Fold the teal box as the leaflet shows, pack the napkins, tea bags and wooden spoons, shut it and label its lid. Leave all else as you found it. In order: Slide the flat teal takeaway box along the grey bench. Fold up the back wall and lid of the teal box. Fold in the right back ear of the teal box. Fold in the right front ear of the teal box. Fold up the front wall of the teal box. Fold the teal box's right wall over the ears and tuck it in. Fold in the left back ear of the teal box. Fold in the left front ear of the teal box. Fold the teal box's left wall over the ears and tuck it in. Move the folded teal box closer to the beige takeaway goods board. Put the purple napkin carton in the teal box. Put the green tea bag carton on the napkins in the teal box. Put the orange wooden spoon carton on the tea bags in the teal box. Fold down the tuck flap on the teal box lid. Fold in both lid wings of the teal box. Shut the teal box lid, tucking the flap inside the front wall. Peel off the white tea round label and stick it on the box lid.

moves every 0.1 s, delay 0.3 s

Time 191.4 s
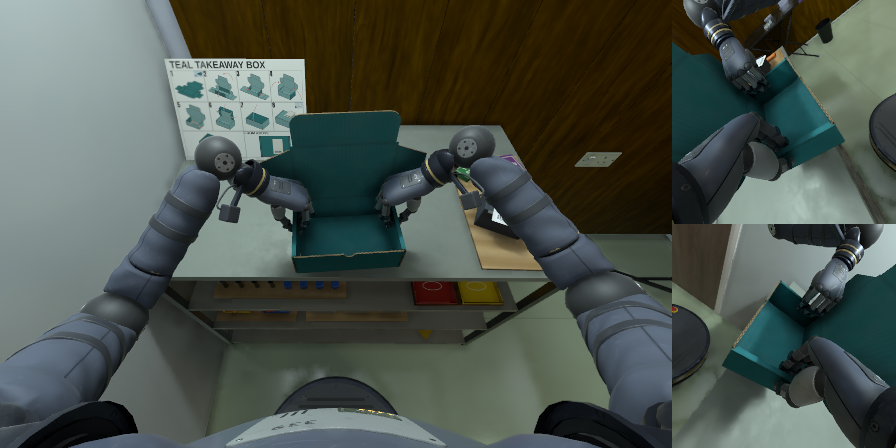C554 R534621344500600500400500501004t515536624i521555625m504556625r488558622l472558609e603597287 L478621340500600500401500488004t515463625i521445625m504443626r487442622l472442610e413609283 E500554

L497496501e502501501
Le502503499
R501500499500501500500
hold
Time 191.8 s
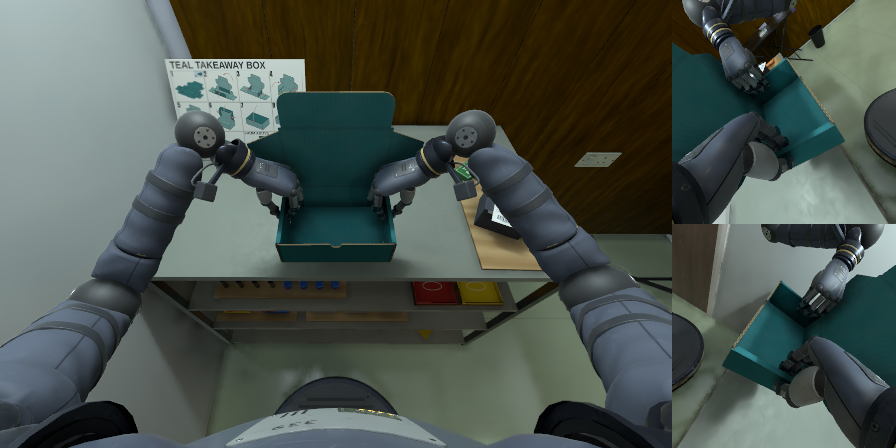C554 R530614343500600500400500506004t515536624i521555625m504556625r488558621l472558609e601596289 L474614342500600500400500494004t515463625i521445625m504443626r487442622l472442609e411604287 E500554

Ri500489496m500492497r500498499
hold
B500500495
B500500485
B500500473
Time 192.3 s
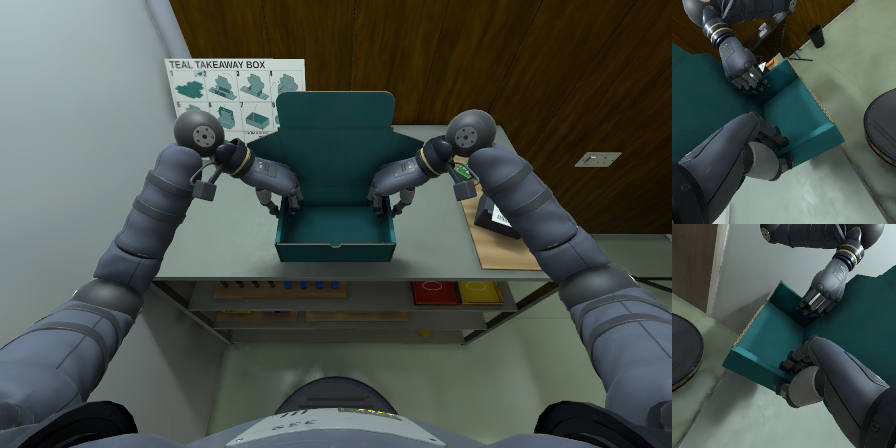C554 R530614342500600500400500506004t515536624i521555625m504556625r488558621l472558609e601597289 L474614342500600500400500494004t515463625i521445625m504443626r487442622l472442610e412604287 E500554

R503500500 L502499500 B500500463
B500500454
B500500446
R502499499 Lt504477491r501503499l501503499 B500500439
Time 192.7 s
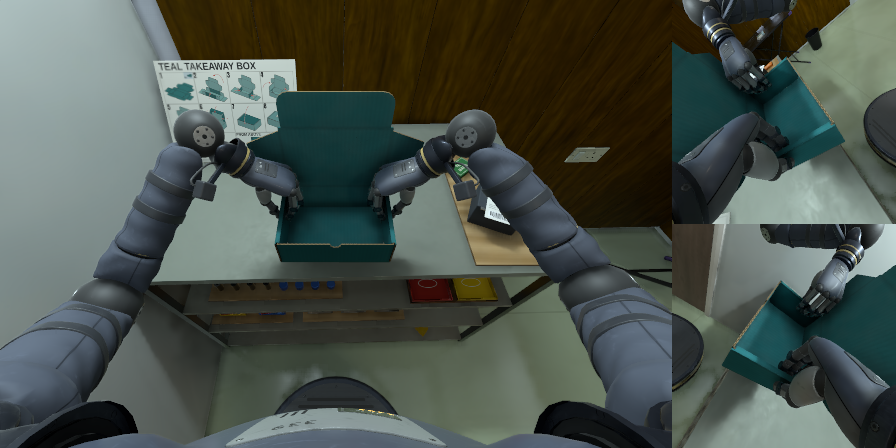C554 R530614342500600500400500506004t515536624i522554626m504556626r488558621l472558609e601596289 L474614342500600500400500494004t515463625i521445625m504443626r487442622l472442610e412604287 E500554

B500500433
L501500500 B500500428
B500500424
Rt503520493i498490496m500492496r500499500 B500500422
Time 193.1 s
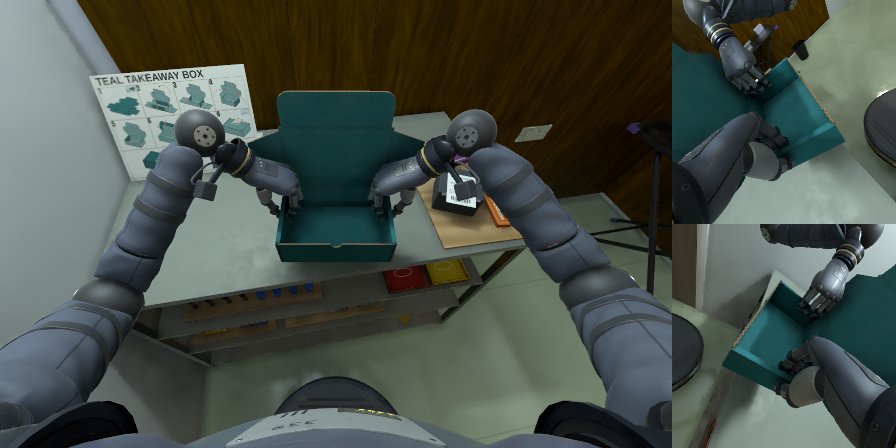C554 R530614342500600500400500506004t515536624i522554626m504556626r488558621l472558609e601596289 L474614342500600500400500494004t515463625i521445625m504443626r487442622l472442609e412604287 E500554

B500500422
R501500499500501500500 B500500423
B500500425
B500500428
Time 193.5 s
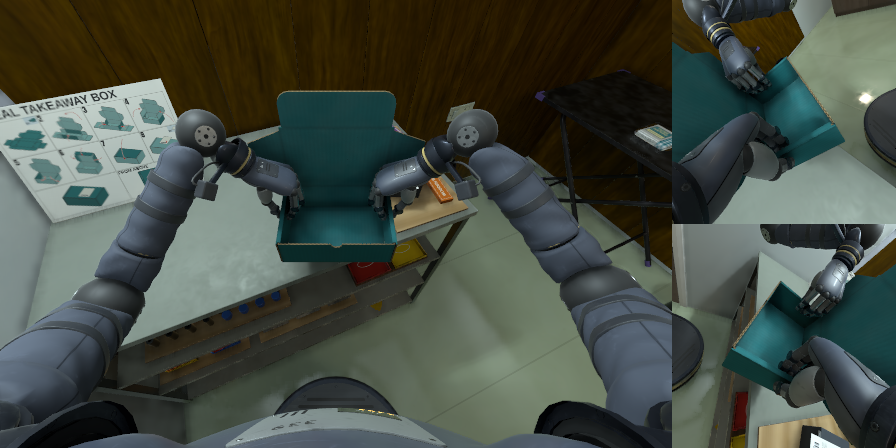C554 R530614342500600500400500506004t515536624i522554626m504556626r488558621l472558609e601596289 L474614342500600500400500494004t515464625i521445625m504443626r488442622l472442609e412604287 E500554

B500500434
R500500500 B500500441
B500500449
B500500457
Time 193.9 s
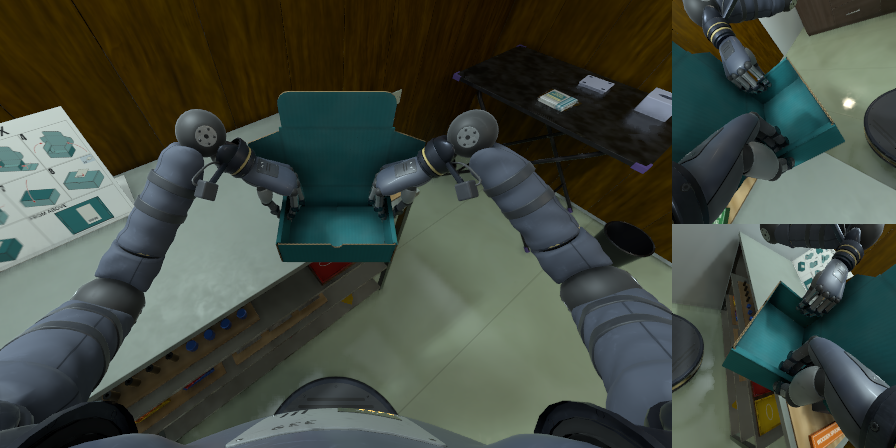C554 R530614342500600500400500507004t515536624i521555625m503556626r488558622l472558609e601596289 L475614342500600500400500494004t515464625i521445625m504443626r488442622l472442609e412604288 E500554

L498500499 B500500466
B500500476
R499500500 L498500500 B500500487
L497500500 B503500497
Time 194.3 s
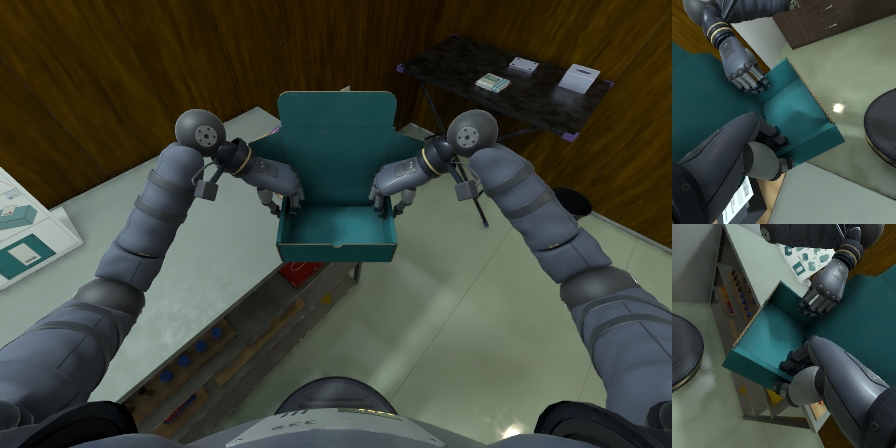C554 R530614342500600500400500507004t515536624i521555625m503556626r488558622l472558609e601596289 L475614342500600500400500494004t515464625i521445625m504443626r488442622l472442609e412604288 E500554

B513500501
Rt502520492m501491495 B528500501
B542500500
R501503506499500500500 B552500500
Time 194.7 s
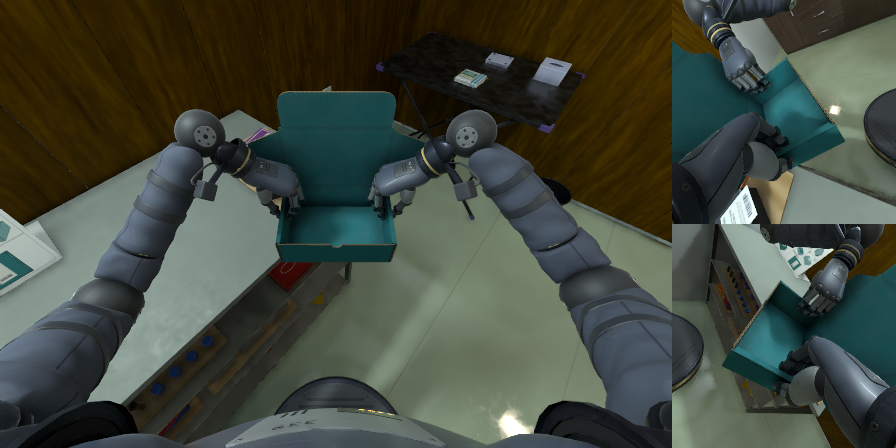C554 R530614343500600500400500507004t515536624i521555626m503556626r488558622l472558609e601597290 L474614342500600500400500494004t515463625i521445625m504443626r488442622l472442609e412604288 E500554

B556500500
B554500500
B546500500
B535500501
